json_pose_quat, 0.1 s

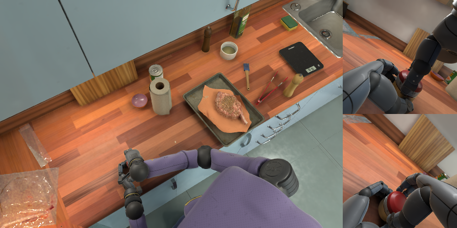R 553 -14 51, 1 0 -100, 89 -45 1, 47, tips 17 9 106, 26 72 107, 7 72 107. L 551 -6 19, 30 -89 -34, -95 -32 0, 48, tips 17 -8 106, 26 -72 107, 7 -72 107. Camera 194 123 1199, 30 -33 -89, -76 -65 -1
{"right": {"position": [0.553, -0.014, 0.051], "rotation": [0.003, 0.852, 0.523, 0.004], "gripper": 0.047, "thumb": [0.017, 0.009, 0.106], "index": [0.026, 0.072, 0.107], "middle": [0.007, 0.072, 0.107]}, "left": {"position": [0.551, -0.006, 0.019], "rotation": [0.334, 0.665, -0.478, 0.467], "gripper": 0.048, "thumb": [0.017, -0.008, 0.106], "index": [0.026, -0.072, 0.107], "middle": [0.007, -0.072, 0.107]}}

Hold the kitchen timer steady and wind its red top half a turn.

{"right": {"position": [0.553, -0.014, 0.052], "rotation": [0.000, 0.893, 0.451, 0.001], "gripper": 0.032, "thumb": [0.019, 0.033, 0.102], "index": [0.026, 0.054, 0.103], "middle": [0.007, 0.061, 0.105]}, "left": {"position": [0.551, -0.007, 0.018], "rotation": [0.333, 0.666, -0.477, 0.467], "gripper": 0.033, "thumb": [0.019, -0.038, 0.100], "index": [0.026, -0.052, 0.102], "middle": [0.007, -0.061, 0.105]}}
